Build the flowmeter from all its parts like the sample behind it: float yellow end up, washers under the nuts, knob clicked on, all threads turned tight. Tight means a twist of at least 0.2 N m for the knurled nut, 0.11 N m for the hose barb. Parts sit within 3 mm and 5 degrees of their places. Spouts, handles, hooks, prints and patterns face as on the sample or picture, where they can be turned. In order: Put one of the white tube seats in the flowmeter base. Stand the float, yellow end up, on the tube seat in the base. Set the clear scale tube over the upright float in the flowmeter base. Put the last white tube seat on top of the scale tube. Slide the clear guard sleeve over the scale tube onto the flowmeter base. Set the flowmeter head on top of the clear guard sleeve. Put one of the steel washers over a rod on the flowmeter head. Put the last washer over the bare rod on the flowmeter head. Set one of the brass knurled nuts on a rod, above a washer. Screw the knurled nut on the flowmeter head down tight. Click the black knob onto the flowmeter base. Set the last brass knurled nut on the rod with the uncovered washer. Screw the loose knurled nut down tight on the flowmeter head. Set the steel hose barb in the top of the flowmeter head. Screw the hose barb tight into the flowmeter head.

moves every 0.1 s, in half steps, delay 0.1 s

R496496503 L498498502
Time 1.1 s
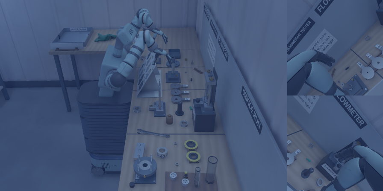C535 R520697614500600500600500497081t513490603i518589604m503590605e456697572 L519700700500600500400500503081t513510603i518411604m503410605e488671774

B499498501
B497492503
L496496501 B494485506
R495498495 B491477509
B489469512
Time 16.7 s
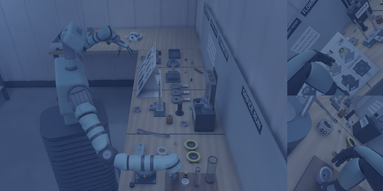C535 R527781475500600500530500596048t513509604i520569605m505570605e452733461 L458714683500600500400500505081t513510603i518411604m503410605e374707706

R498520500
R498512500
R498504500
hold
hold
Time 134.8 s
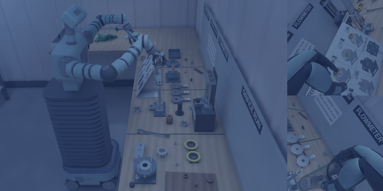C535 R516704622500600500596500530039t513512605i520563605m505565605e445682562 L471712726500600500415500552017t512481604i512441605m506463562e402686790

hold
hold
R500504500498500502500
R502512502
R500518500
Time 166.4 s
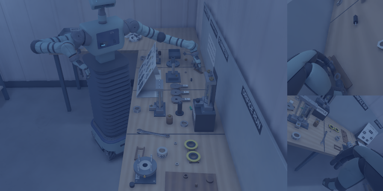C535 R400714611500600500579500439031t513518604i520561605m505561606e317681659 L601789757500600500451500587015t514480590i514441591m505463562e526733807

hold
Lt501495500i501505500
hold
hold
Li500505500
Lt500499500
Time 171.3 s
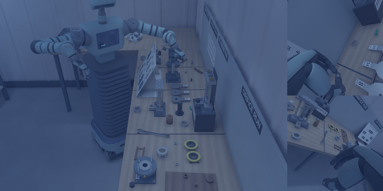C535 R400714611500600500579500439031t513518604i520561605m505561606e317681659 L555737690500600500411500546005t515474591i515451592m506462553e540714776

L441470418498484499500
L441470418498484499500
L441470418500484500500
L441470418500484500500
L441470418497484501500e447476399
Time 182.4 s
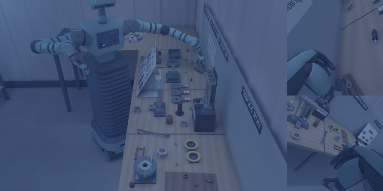C535 R400714611500600500579500439031t513518604i520561605m505561606e317681659 L606778747499600499446500584015t514480591i514441592m505463563e535716805

L498528504
L497512501501502498500
hold
hold
hold
hold
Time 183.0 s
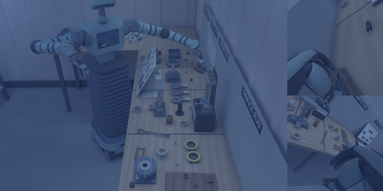C535 R400714611500600500579500439031t513518604i520561605m505561606e317681659 L607784748500600499450501587015t514480591i514441592m505463563e534722801

hold
L498496499
L496496498
L496496498
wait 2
L499502502
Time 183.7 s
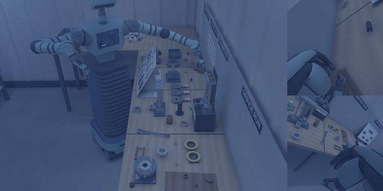C535 R400714611500600500579500439031t513518604i520561605m505561606e317681659 L607784747500600499450501587015t514480591i514441592m505463563e534722801

L498508504502498501500
L498514504
L499516502501498498500
L499512502
L497508503
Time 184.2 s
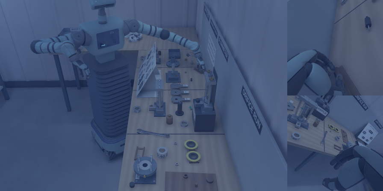C535 R400714611500600500579500439031t513518604i520561605m505561606e317681659 L607787748500600500449500586015t514480591i514441592m505463563e534724799

L497502501
hold
hold
Lt500497500i500503500
Lt500495500i500505500
hold
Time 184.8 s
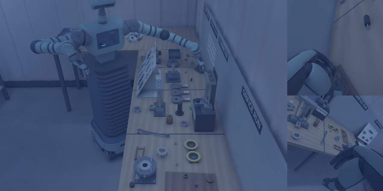C535 R400714611500600500579500439031t513518604i520561605m505561606e317681659 L607789748500600500449500586013t514479591i514443591m505463563e534724799

Li501505500
Li501505500
Lt501499500i501505500
Lt500498500i500505500
Lt500497500i500505500
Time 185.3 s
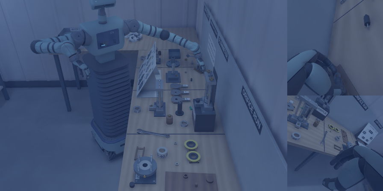C535 R400714611500600500579500439031t513518604i520561605m505561606e317681659 L607789748500600500449500586005t514474591i515450592m506463563e534724799

Lt500500499i500501499
Lt501498498i501503498m500500498
Lt501495497i501505497m500500497
L499498502
Lt500494498i501506498m500500497
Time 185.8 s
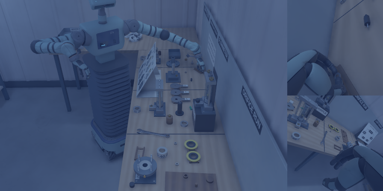C535 R400714611500600500579500439031t513518604i520561605m505561606e317681659 L607789748500600500449500586005t515475590i515451592m506463561e534724799

Lm500500497
Li501506497
Lm500500497
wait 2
Lm500500498
L497496501
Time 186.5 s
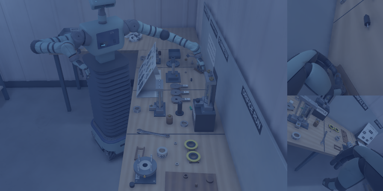C535 R400714611500600500579500439031t513518604i520561605m505561606e317681659 L607788748500600500449500586005t515475591i515451592m506463556e534724798

L497486501
L499472502m500499498
L499448502500498500500
L498426499500496500500
L496406500500496500500
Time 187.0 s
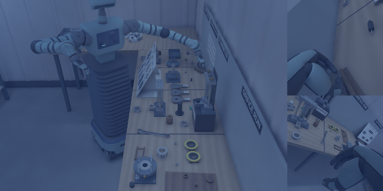C535 R400714611500600500579500439031t513518604i520561605m505561606e317681659 L607781748500600500448500585006t515475591i515451592m506462553e534721802

L495392498500496500500
L486392492499496502500
L478394481499494502500
L464402468500494500500
L449412457498496499500
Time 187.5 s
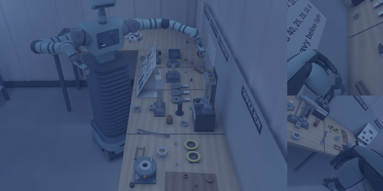C535 R400714611500600500579500439031t513518604i520561605m505561606e317681659 L603753744500600501444500583006t515475591i515451592m506462553e535703810

L438430448499496502500
L429444439499494502500
L424458435
L422468431497496501500
L420474430499496502500
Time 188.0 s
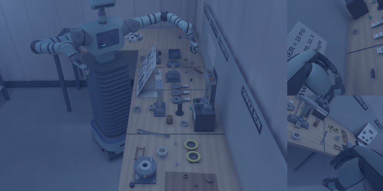C535 R400714611500600500579500439031t513518604i520561605m505561606e317681659 L585737728500600501440500580006t515475591i515451592m506462553e535688811

L420474430499496502500
L421474428497496501500
L422474429498496499500
L422474431500496500500
L420474430499496502500
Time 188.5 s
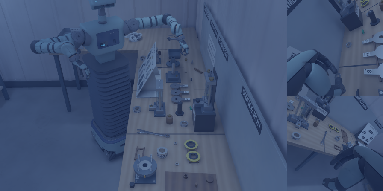C535 R400714611500600500579500439031t513518604i520561605m505561606e317681659 L564731708501600500437500577006t515475591i515451592m506462553e539692802

L420474430499496502500
L420474430499496502500
L422476431499496502500
L422476431500496500500
L421474433498496499500
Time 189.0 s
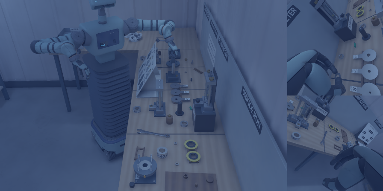C535 R400714611500600500579500439031t513518604i520561605m505561606e317681659 L542725688500600501433500575006t515475591i515451592m506462553e543697780

L419474432497496501500
L422474431499496502500
L422474431500496500500
L421474433500496500500e466486401
L421474433499496502500e458484404
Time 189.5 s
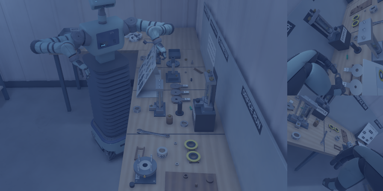C535 R400714611500600500579500439031t513518604i520561605m505561606e317681659 L520718668500600501430500572006t515475591i515451592m506462553e539694752

L422476431497496501500e450478407
L423476432498496499500e442476410
L423476434498494499500e435478415
L421478433e430480422
L421490433497496501500e422488425
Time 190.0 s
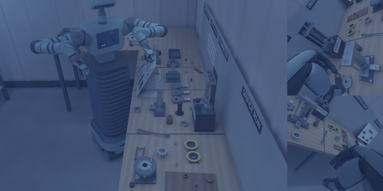C535 R400714610500600500579500439031t513518604i520561605m505561606e317681659 L498712649501600501427500568006t515475591i515451592m506462553e524687727

L424508435499494502500e419500432
L435534444497494501500e426518444
L448562454497494501500
L467584472497494501500
L482596485498494499500
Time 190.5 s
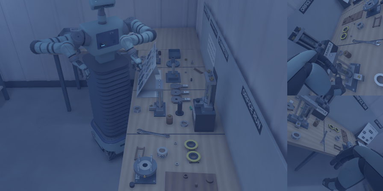C535 R400714610500600500579500439031t513518604i520561605m505561606e317681659 L480722632500600501423500564006t515475591i515451592m506462553e504688710

L495592496
L499578502499498502500
L500554504499498502500
L502530505
L500512504
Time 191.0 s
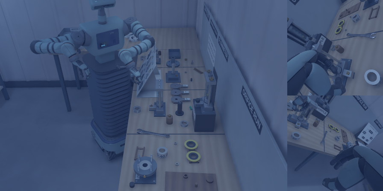C535 R400714611500600500579500439031t513518604i520561605m505561606e317681659 L478743631500600500421500561006t515475591i515451592m506462553e500701709

L500502504
hold
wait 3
L503496503
L504496506
hold
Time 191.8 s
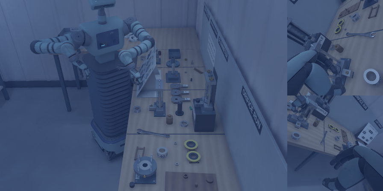C535 R400714611500600500579500439031t513518604i520561605m505561606e317681659 L478744631500600500421500562006t515475591i515451592m506462553e500702709

hold
hold
R500490504 L501492503
R500476504e501488498 L501476503e490494502
R500460504e502474501 L500458504498500499500e484486506
R499448506498500499500e503466499 L499448506e480476506
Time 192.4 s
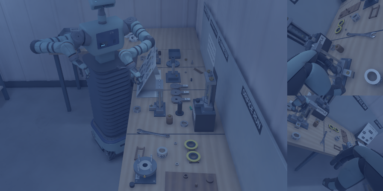C535 R400712611500600500579500439031t513518604i520561605m505561606e317680659 L479742631500600500421500562006t515475591i515451592m506462553e500701710

R499444506e505464498 L499446506e478476505
R501452503e506466496 L500454504e478476505
R502458501e506466496 L501460503e476480504
R502464501e503466497 L502464501e473486505
R502476501e503470499 L501478503e471496506
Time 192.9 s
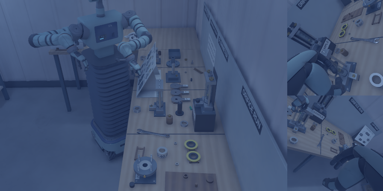C535 R399698611501600500579499439031t513518604i520561605m505561606e317669659 L479728631500600500421500562006t515475591i515451592m506462553e495695712

R501490503502500501500 L500492504500500500500e476512504
L500500504e487514500
R501500503
hold
hold
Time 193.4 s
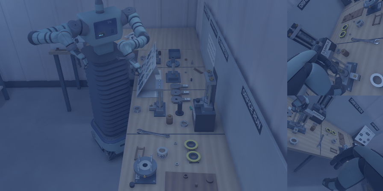C535 R399696611500600501579500439031t513518604i520561605m505561606e317665659 L478726631500600500421500561006t515475591i515451592m506462553e491696713

B501499502
Lt500493497 B507493510
B517484522
R501500494500500500500 B528475535
B536468546
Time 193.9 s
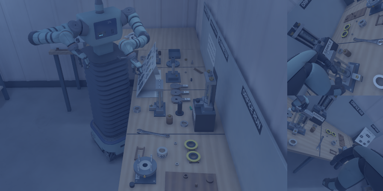C535 R404695608500600500581500442031t513518604i520561605m505561606e320666651 L482725631500600499419501559006t514475591i515451592m506462553e491696711

B541464554
B544462557
B544462556
B540465551
B533471543
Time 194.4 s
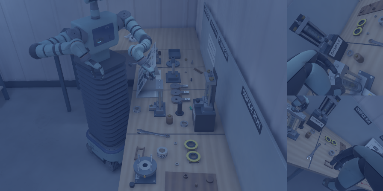C535 R431697576500600501591500459031t513518604i520561605m505561606e340666605 L503727615500600501409500542006t514475591i515451592m506462553e496696698

B525478533
B515487520
hold
hold
hold
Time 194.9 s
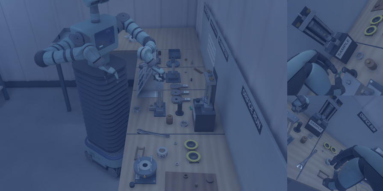C535 R448696565500600501595500469031t513518604i520561605m505561606e353665584 L516727610500600500405500532006t514475591i515451592m506462553e500697693

hold
hold
hold
hold
hold
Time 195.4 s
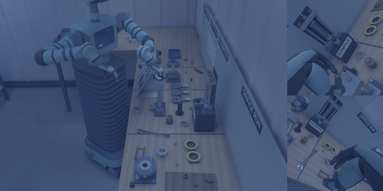C535 R447696566500600500595500469031t513518604i520561605m505561606e354666584 L515726611500600500405500532006t514475591i515451592m506462553e499696693

hold
R497494509
L500500506
L501512504500498500500
L501522504
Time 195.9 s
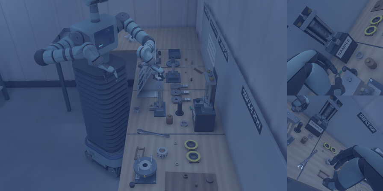C535 R447696566500600500595500469031t513518604i520561605m505561606e354665584 L515726612500600500405500532006t514475591i515451592m506462553e500696693

L500524506500498500500
L500518506
L499508504
hold
L499496504
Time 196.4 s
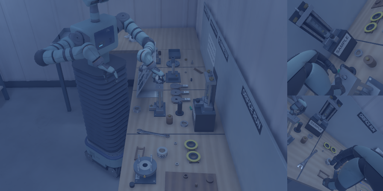C535 R447696566500600500595500469031t513518604i520561605m505561606e354665584 L515732612500600500405500530006t514475591i515451592m506462553e499699694

hold
L501498501
L506502497497498500500
L506506497
L503510500
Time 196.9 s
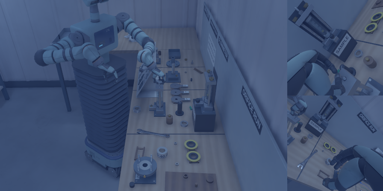C535 R447696566500600500595500469031t513518604i520561605m505561606e354665584 L516733611500600499404500530006t514475591i515451592m506462553e499699693

L501510501
L500504503
hold
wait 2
L497498506
hold
